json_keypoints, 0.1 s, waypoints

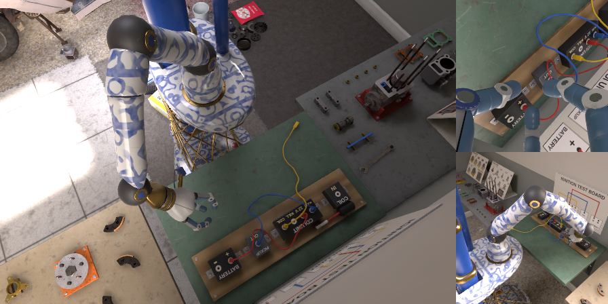R 470 -211 160, 36 49 -79, 75 35 56, 28, tips 0 -22 146, 20 11 146, -19 11 146. Base. Camera 647 -227 1013, -33 18 -93, 51 86 -2
{"arm": {"points": [426.5, -269.6, 254.6, 451.8, -219.0, 146.0, 488.1, -202.2, 173.0], "thumb": [0.0, -22.0, 146.2], "index": [19.5, 10.8, 146.4], "middle": [-19.1, 11.1, 146.3]}, "base": [0.0, 0.0, 0.000]}

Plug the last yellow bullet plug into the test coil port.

{"arm": {"points": [403.9, -196.8, 254.8, 407.4, -136.3, 148.4, 453.1, -130.1, 164.6], "thumb": [0.0, -22.7, 146.3], "index": [19.8, 10.7, 146.2], "middle": [-19.0, 11.0, 146.1]}, "base": [0.1, 0.0, 0.000]}
